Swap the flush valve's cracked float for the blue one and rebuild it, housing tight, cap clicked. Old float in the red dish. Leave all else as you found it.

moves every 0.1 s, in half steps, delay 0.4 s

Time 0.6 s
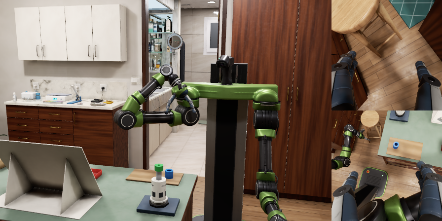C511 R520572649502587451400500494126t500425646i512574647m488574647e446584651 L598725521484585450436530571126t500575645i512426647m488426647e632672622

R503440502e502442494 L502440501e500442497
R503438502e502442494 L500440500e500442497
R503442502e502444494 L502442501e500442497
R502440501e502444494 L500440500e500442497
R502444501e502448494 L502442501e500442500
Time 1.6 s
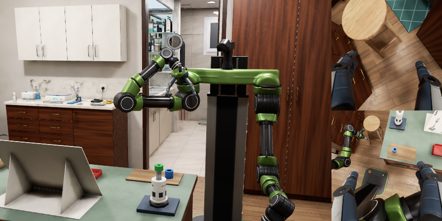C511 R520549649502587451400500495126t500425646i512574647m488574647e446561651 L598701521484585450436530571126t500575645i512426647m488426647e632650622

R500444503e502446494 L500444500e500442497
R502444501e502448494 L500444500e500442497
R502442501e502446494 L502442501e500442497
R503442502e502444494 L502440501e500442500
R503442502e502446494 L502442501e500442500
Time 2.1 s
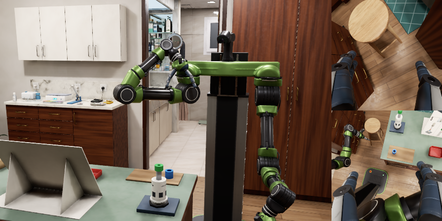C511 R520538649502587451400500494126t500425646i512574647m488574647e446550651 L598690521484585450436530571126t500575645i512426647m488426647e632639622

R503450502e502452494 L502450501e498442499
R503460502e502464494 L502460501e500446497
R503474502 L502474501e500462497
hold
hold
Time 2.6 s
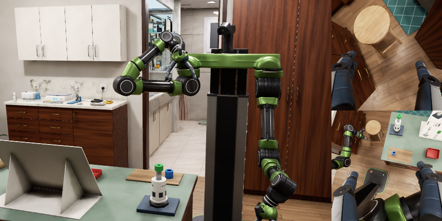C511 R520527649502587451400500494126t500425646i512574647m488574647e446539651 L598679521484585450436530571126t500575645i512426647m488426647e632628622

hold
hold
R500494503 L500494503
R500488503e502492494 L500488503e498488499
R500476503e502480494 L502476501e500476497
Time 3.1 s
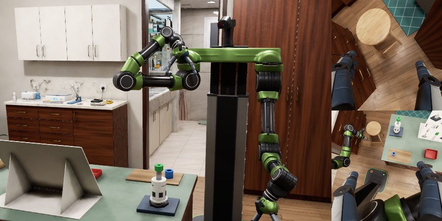C511 R520522649502587451400500494126t500425646i512574647m488574647e446534651 L598674521484585450436530571126t500575645i512426647m488426647e632621622

R503462502e503466492 L502462501e500460497
R503448502e503452492 L502448501e500450497
R503436502e503440492 L502434501e500444497
R503430502e502434494 L502430501e500442497
R503434502e502436494 L502432501e500442497
R503438502e502440494 L502436501e500442497
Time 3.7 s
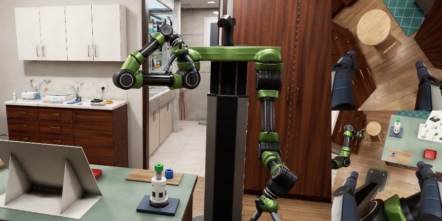C511 R520519649502587451400500494126t500425646i512574647m488574647e446531651 L598672521484585450436530571126t500575645i512426647m488426647e632619622

R503440502e502444494 L502440501e500442497
R503442502e502446494 L502442501e500442497
R503442502e502446494 L502442501e500442497
R502444504e502448494 L502444501e500442497
R502442504e502446494 L502440501e500442497
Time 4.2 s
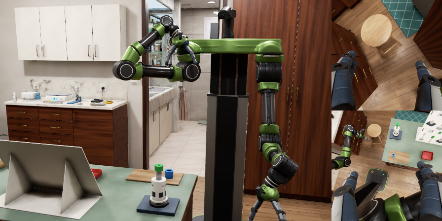C511 R520507649502587451400500495126t500425646i512574647m488574647e446519651 L598659521484585450436530571126t500575645i512426647m488426647e632608622

R502442504e502446494 L502442501e500442497
R503440502e503444492 L502440501e500442497
R503440502e503444492 L502440501e500442497
R502442501e503448492 L502444501e500442497
R502444501e503448492 L502444501e500442497
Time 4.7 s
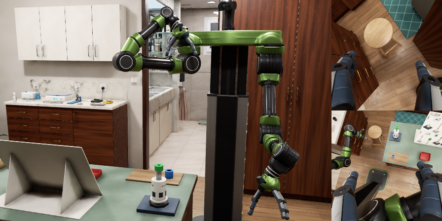C511 R520496649502587451400500494126t500425646i512574647m488574647e446508651 L598648521484585450436530571126t500575645i512426647m488426647e632597622

R503442502e503448492 L502442501e500442497
R503442502e503446492 L502440501e500442497
R503442502e503446492 L502442501e500442497
R503442502e503446492 L502442501e500442497
R503444502e502448494 L502444501e500442497
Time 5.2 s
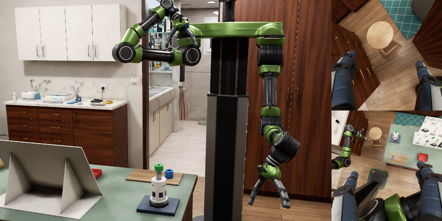C511 R520485649502587451400500494126t500425646i512574647m488574647e446497651 L598637521484585450436530571126t500575645i512426647m488426647e632586622

R502450504e502454494 L502448501e500442497
R502460504e502464494 L502460501e500446497
R502472504 L502472501e500460497
hold
hold
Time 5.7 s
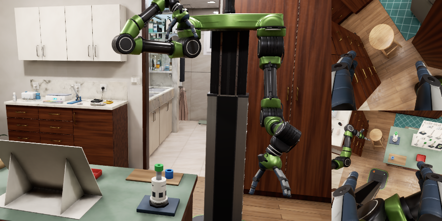C511 R520474649502587451400500494126t500425646i512574647m488574647e446486651 L598626521484585450436530571126t500575645i512426647m488426647e632575622

hold
hold
R503498502
hold
R505500504502498497500
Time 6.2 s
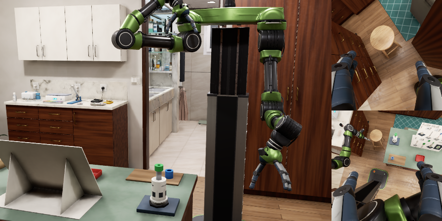C511 R520469649502587451400500494126t500425646i512574647m488574647e445480651 L598621521484585450436530571126t500575645i512426647m488426647e632568622

R506500505505496494500
R506500505507494490500
R508500506510492487500
R508500506512490481500
R508500509514488478500
R510500510517486475500
R509500512521484473500
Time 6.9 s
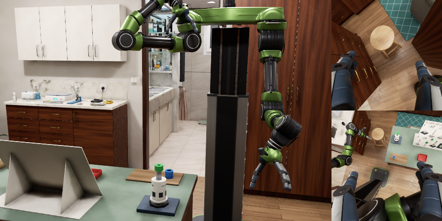C511 R520469649506588454400503493126t500425646i512574647m488574647e446482650 L598621521484585450436530571126t500575645i512426647m488426647e632568622

R509500512523480470500
R509500512526478467500
R509498512528476464500
R506496512532474462500
R501494511535472458500
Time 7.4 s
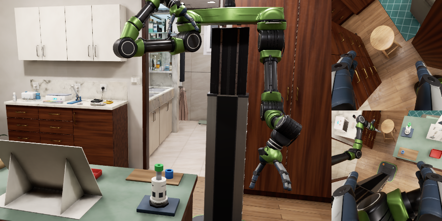C511 R522469651524590464403520485126t500425646i512574647m488574647e448492647 L598621521484585450436530571126t500575645i512426647m488426647e632568622

R500494510536470457500
R495494509538470454500
R491494505541468453500
R485494503543464450500
R481496498547462448500
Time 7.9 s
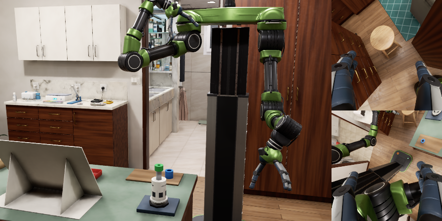C511 R523469653551586489415547476126t500425646i512574647m488574647e455508641 L598621521484585450436530571126t500575645i512426647m488426647e632568622

R475498493549460447500
R470502487551460446500
R465508480553458445500
R460514474555456441500
R456522466558456441500
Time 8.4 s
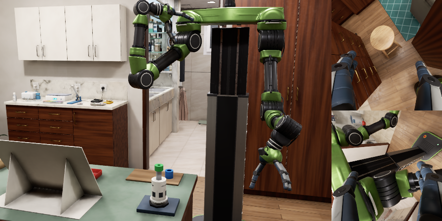C511 R521468655574562525442578478126t500425646i512574647m488574647e469530638 L598621521484585450436530571126t500575645i512426647m488426647e632568622

R452532458558454441500
R451544449561454441500
R448554443565452439500
R446562436570450438500
R433564426578446431500
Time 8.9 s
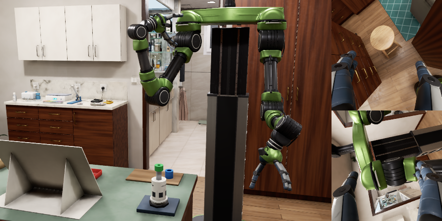C511 R513469651577516562480598499126t500425646i512574647m488574647e490552644 L598621521484585450436530571126t500575645i512426647m488426647e632568622

R413554410589438424500
R389538395594432421500
R378520383591430424500
R373510380581430428500
R378510376572432432500
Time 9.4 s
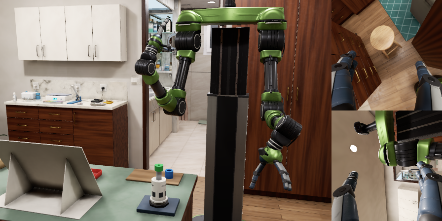C511 R501477639547455576515589544126t500425646i512574647m488574647e513569661 L598621521484585450436530571126t500575645i512426647m488426647e632568622

R385516374566434434500
R398530373563436435500
R412544374558436434500
R431562376556438434500
R450576381556438434500
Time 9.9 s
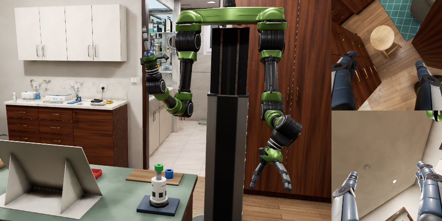C511 R476480615483411543516540590126t500425646i512574647m488574647e525574676 L598621521484585450436530571126t500575645i512426647m488426647e632568622

R471590384554440436500
R489600393553440437500
R506610404553444437500
R520616415552446439500
R533622424552450442500
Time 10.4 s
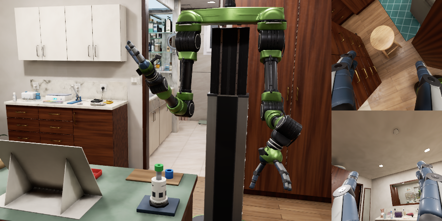C511 R460491589437422492484502599126t500425646i512574647m488574647e527575680 L598621521484585450436530571126t500575645i512426647m488426647e632568622

R542626436553452445500
R546628444553456447500
R545628454552458449500
R542624462552460452500
R536620470550464455500
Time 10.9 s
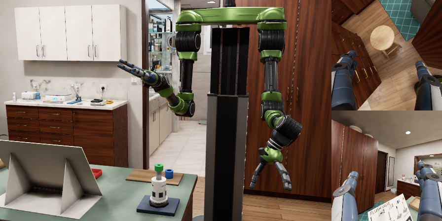C511 R461515570425463446447484583126t500425646i512574647m488574647e528575682 L598621521484585450436530571126t500575645i512426647m488426647e632568622

R531614476547466458500
R525606481545466461500
R518596486542468465500
R512584491537470468500
R508572496535472471500
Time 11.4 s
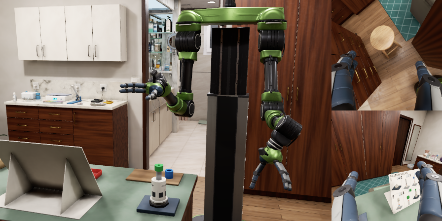C511 R469540560438509422422482560126t500425646i512574647m488574647e527575681 L598621521484585450436530571126t500575645i512426647m488426647e632568622

R504562501531474473500
R502552504527476475500
R500542507523478477500
R498534509520480480500
R497524510517482485500
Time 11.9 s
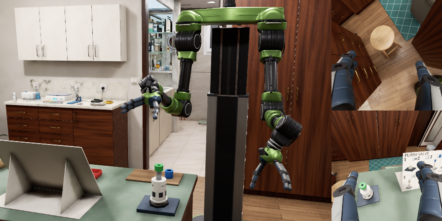C511 R473559557461542418408488538126t500425646i512574647m488574647e522574675 L598621521484585450436530571126t500575645i512426647m488426647e632568622

R498518509513486487500
R498514509510488490500
R500510507506492492500
R501504506504494495500
R499500504
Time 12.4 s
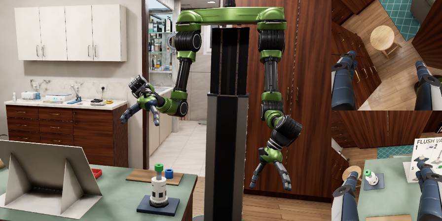C511 R473568558479558421403497524126t500425646i512574647m488574647e516572669 L598621521484585450436530571126t500575645i512426647m488426647e632568622

hold
hold
hold
hold
hold
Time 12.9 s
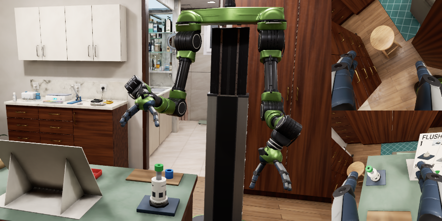C511 R473569559485561422402500519126t500425646i512574647m488574647e514571667 L598621521484585450436530571126t500575645i512426647m488426647e632568622

R503498502
hold
hold
R502498504
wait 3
L483484515499500504500t500495500i500505500m500505500
L462466529498500509500t500488500i500512500m500512500
L436446547498500516500t500488500i500512500m500512500
L416430559497502520500t500489500i500511500m500511500
L403420567497502523500t500489500i500511500m500511500
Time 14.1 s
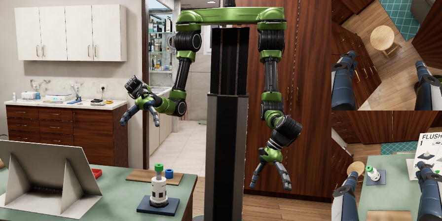C511 R473569560485561422402500519126t500425646i512574647m488574647e514571667 L598621521484585450436530571126t500575645i512426647m488426647e632568622

L398414570496502525500t500489500i500511500m500511500
L397412572498502526500t500489500i500511500m500511500
L397414572498502526500t500489500i500511500m500511500
L397412572498502526500t500489500i500511500m500511500
L397412572498502526500t500489500i500511500m500511500
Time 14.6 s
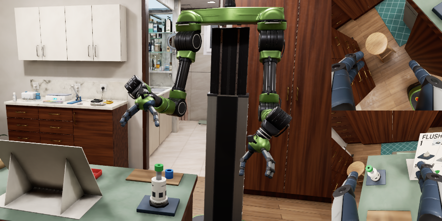C511 R473569560485561422402500519126t500425646i512574647m488574647e514571667 L584610530475582449433524570097t500558646i512444647m488444647e631570629

L397412572496502528500t500489500i500512500m500512500
L398414573496502528500i500507500m500507500
L398412573496502528500t500492499i500506499m500506499
L399416572496502525500t500497500i500503500m500503500
L411426563499502522500t500493498i500506499m500506499
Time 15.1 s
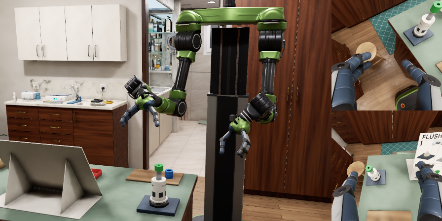C511 R473569560485561422402500519126t500425646i512574647m488574647e513571667 L564593544461576447430513571065t500542646i512459647m488459647e629573637

L427438552498502519500t500483496i500514498m500514498
L448454538499502514500t500496500i500503500m500503500
L464466528t500503502i500499501m500499501
L479480517498500506500t500509502
L490488510499500504500
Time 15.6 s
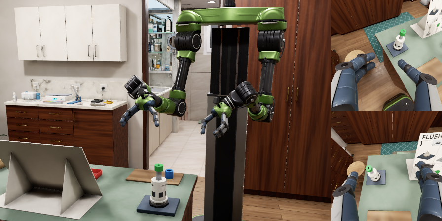C511 R473569560485561422402500519126t500425646i512574647m488574647e513571667 L544577557449568446429504571046t500532645i512468646m488468646e627573641

Li500498500m500498500
hold
L503498502
hold
hold
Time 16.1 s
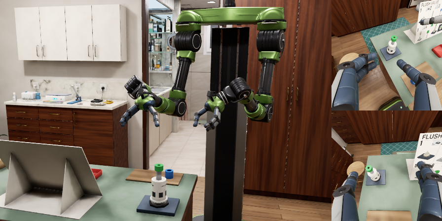C511 R473569560485561422402500519126t500425646i512574647m488574647e513571667 L538572561446564446430500571045t500532645i512470647m488470647e626573642

hold
hold
L503498502
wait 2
L503498502 B501504497
B504515489
B508530478
R510496497502500501500 B512544467
B515553461
B516557458
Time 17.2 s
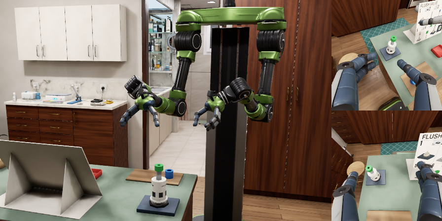C511 R473569560485561422402500519126t500425646i512574647m488574647e514571667 L538571561445564446430500571046t500532645i512469647m488469647e626573642

B514553461
B512544467
B508530477
B504515488
B504508494
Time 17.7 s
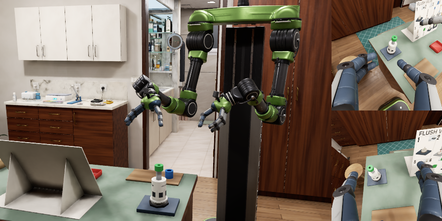C511 R479569561476562425405500530126t500425646i512574647m488574647e530571663 L544571555439564453438500579046t500532645i512469647m488469647e639573626

B509515491
B517528483
B524540477
B529549472
L511502489 B532554469
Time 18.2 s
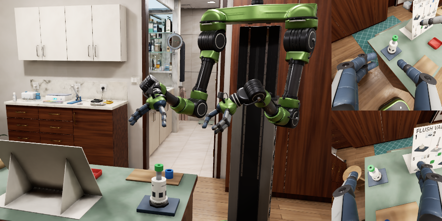C511 R481569562471562427407500537126t500425646i512574647m488574647e541571660 L545571552436564458444500583046t500532645i512469647m488469647e647573615

B533555468
B532552469
B528546471
B523537476
B516527484
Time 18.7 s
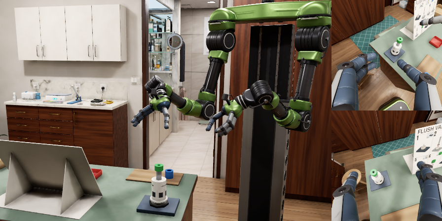C511 R485569553465562430410500544126t500425646i512574647m488574647e552571646 L548571537433564463452499587046t500532645i512469647m488469647e654573592

B509515492
hold
hold
hold
hold
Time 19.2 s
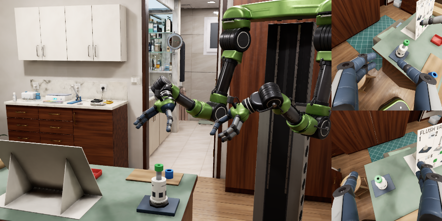C511 R487569544459562433415500553126t500425646i512574647m488574647e563571631 L549571523429564470460499592046t500532645i512469647m488469647e660573568

hold
hold
hold
hold
hold
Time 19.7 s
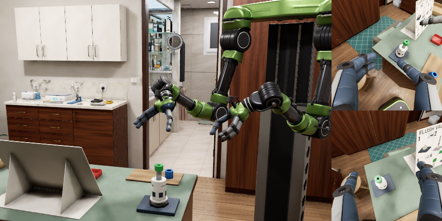C511 R487569545458562433415500553126t500425646i512574647m488574647e564571630 L548571523430564470460500592046t500532645i512469647m488469647e660573566

hold
hold
hold
R500496503t500501500i500499500m500499500 L499500502
R485478513500502500500t500509500i500491500m500491500 L475512509502498494500
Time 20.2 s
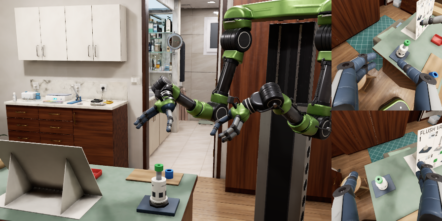C511 R487569544458562433415500553126t500425646i512574647m488574647e564571630 L549571522429564470460500592046t500532645i512469647m488469647e660573566

R465458529500506500500t500512500i500488500m500488500 L447524517503496490500
R443436544500508500500t500511500i500489500m500489500 L412540526506494482500
R429424556500510500500t500511499i500490499m500490499 L387552532509492479500
R424418560500512500500t500511500i500489500m500489500 L374556536508490476500
R425418558500512500500t500511500i500489500m500489500 L367560539510490475500
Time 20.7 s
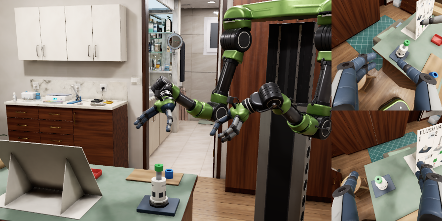C511 R487569545458562433415500553126t500427646i512571647m488571647e563571630 L548572523430564470460500592046t500532645i512469647m488469647e659573566

R439430549499510502500t500512500i500488500m500488500 L368560540510490475500
R456446537499508502500t500501500i500499500m500499500 L368558540510490475500
R476466524t500508500i500494500m500494500 L375556538508490476500
Rt500503500i500497500m500497500 L385550535509490479500
L411540527508492483500
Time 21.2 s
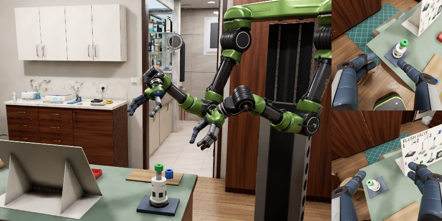C511 R474555554454562436419500558091t500446646i512553647m488553647e553567629 L527582528441575470455501589046t500532645i512469647m488469647e643568562

Rt500503500i500498500m500498500 L438528518504496488500
Rt500515498i500489499m500489499 L467514510502498494500
Rt500502500i500498500m500498500
Rt500508499i500492499m500492499
Rt500494500i500503500m500503500
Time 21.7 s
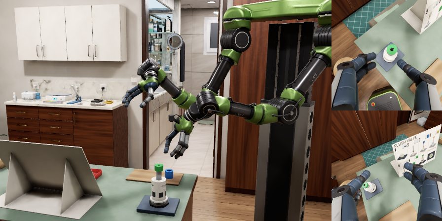C511 R468549560452561437421500561075t500454646i512546647m488546647e547564629 L503593535456585471450504586046t500532645i512469647m488469647e620554561

R503498500t500495500
hold
hold
hold
hold
